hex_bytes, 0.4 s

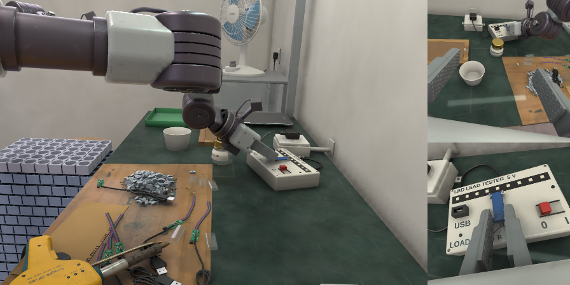R 155 286 775, 80 55 24, 28 0 -96, 16. L -228 105 907, 91 38 -18, -24 10 -97, 104. Camera 333, 1 31 95, 100 -3 0

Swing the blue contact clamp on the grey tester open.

92B8037E68037497FBDE5800800800800800800000
